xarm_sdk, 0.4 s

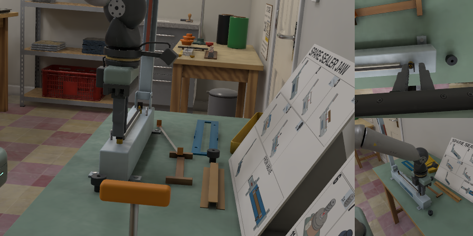R 456 -96 91, 0 0 -100, 1 -100 0, 18. Base. Camera 624 -1091 360, -6 97 -23, 99 8 7
arm.set_servo_cartesian([456.2, -96.4, 91.5, -179.7, 0.0, 0.3])
arm.set_gripper_position(143)
base.move(0.0, 0.0, 0.0)

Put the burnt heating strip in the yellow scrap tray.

arm.set_servo_cartesian([456.3, -96.5, 96.9, -179.8, 0.0, 0.3])
arm.set_gripper_position(4)
base.move(-0.1, 0.0, 0.0)
